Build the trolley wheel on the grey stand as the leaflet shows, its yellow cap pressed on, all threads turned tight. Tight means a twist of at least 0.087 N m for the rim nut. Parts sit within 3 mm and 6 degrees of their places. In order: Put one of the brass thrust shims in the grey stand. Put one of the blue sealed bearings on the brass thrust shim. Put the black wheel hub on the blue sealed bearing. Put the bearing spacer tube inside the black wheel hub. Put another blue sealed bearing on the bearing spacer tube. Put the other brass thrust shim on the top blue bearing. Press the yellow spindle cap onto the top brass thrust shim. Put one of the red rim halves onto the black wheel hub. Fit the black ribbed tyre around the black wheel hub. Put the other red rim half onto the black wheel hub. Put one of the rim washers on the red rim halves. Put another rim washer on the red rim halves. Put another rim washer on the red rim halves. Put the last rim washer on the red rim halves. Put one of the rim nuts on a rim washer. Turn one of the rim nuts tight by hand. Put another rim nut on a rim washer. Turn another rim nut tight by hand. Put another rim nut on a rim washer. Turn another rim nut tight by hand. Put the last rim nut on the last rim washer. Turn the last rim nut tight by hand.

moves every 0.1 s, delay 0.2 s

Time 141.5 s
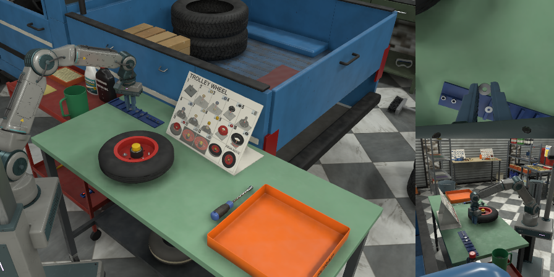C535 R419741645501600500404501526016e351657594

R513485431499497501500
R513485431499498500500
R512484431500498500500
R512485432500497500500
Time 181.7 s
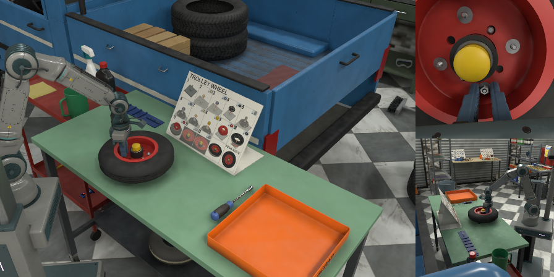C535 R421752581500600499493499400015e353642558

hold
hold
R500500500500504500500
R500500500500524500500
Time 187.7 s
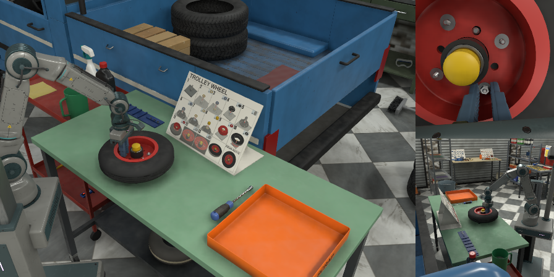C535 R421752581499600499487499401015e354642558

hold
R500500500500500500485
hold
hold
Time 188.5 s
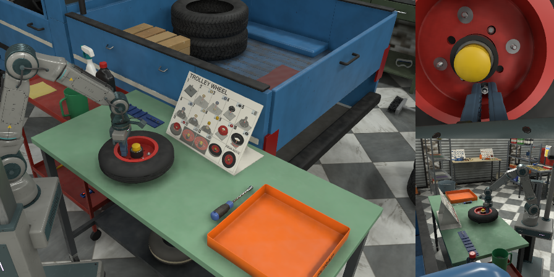C535 R421752581500600499491499400009e354642558

R500500500500559500500e495501510
R500500500499561500500
R500500500499562500500
R500500500500562500500
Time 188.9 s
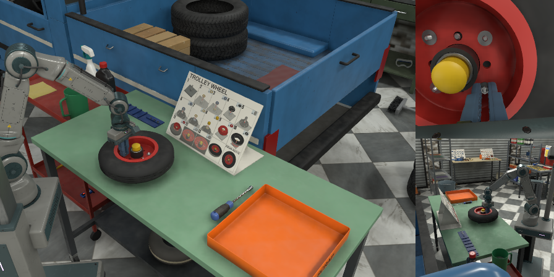C535 R421752581500600499426499432009e352643561

R500500500500562500500
R500500500500562500500
R500500500500562500500
R500500500500562500500
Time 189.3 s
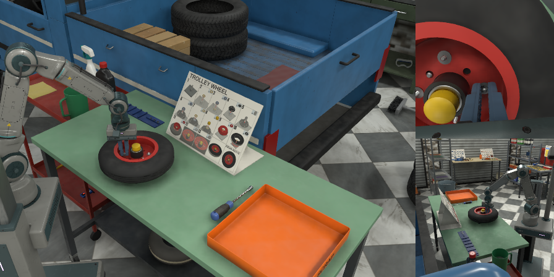C535 R421752581500600499401500513009e351643564

R500500500500562500500
R500500499500562500500
R500500499500562500500e495504517
R500500499500562500500
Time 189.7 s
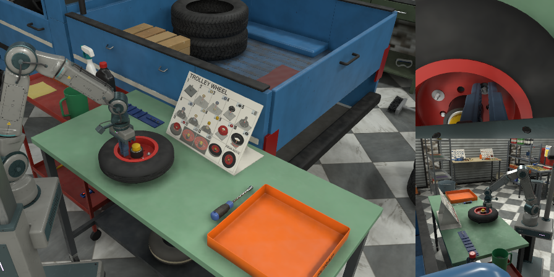C535 R421752581500600499446500584009e349644569

R500500500499562500500
R500500500500562500500
R500500499500562500500
R500500499500562500500
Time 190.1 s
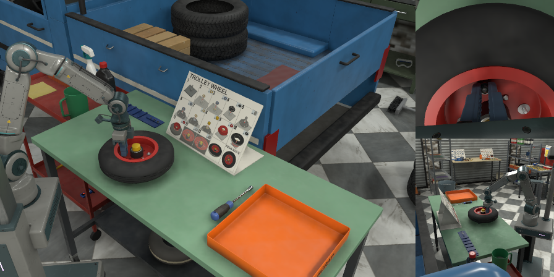C535 R421752581500600499530501595009e347646576

R500500499500562500500
R500500499500562500500e494514529
R500500500500562500500
R500500500499562500500
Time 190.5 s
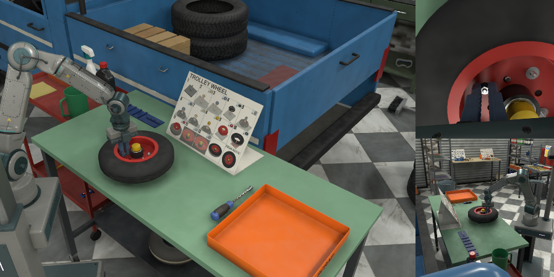C535 R421752581499600500596501528009e345650585

R500500500499562500500
R500500500500558500500
R500500500500538500500
R500500500500515500510
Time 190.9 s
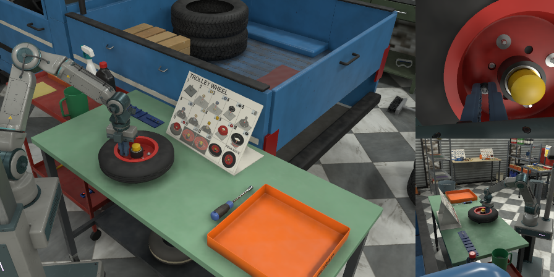C535 R421752581499600500589501455009e342657598

R500500499500502500506
hold
hold
R499500500500496500500
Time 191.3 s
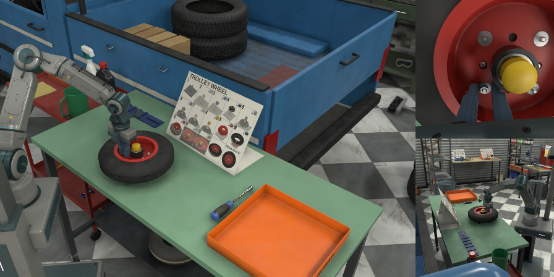C535 R421752581499600500582501443015e342659599

R499500500500476500500
R500499500500453500500
R501499500500441500500
R501499500500438500500
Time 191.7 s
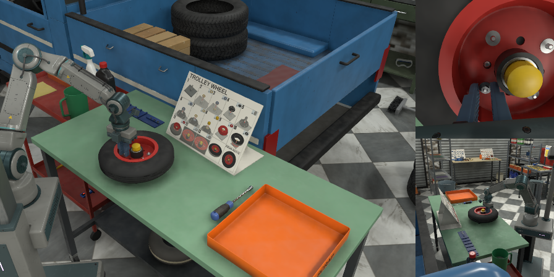C535 R421752581499600500596501472015e343655595

R500499500500438500500
R500499500500438500500
R500500500500438500500
R500500500500438500500
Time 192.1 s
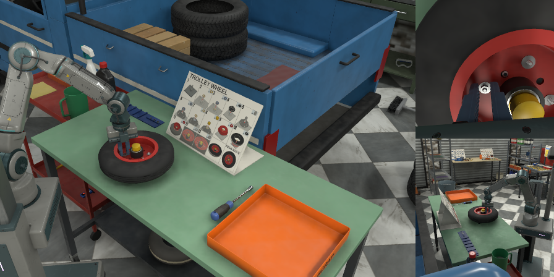C535 R421752581499600499576501564015e345648582

R500500500500438500500e504493481
R500499500500438500500
R500500501500438500500
R500500500500439500500
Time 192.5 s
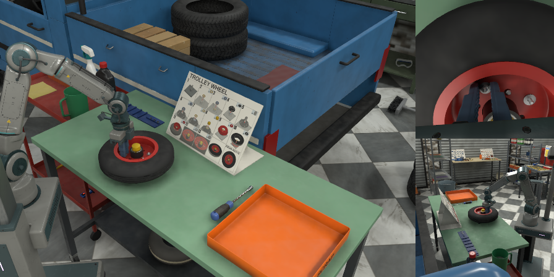C535 R421752581500600499499501600015e348645574

R500500500500439500500
R499500500500438500500
R500500500500438500500
R500500500500438500500
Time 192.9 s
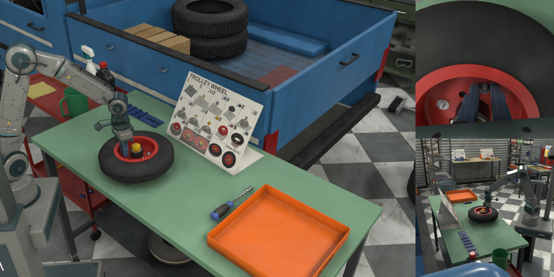C535 R421752581500600499431501572015e350644568

R500499500500438500500
R500500500500438500500
R500500500500438500500
R500500500500438500500
